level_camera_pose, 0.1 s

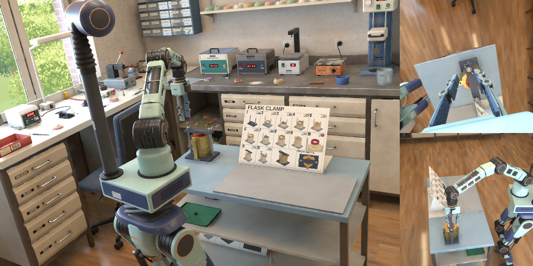R -165 655 1993, 0 100 0, 49 0 87, 46. Base. Camera 893, -5 36 93, 99 13 0
R459664748500600500549500587046 B500500500

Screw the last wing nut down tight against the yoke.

R455656741500600499549500587046
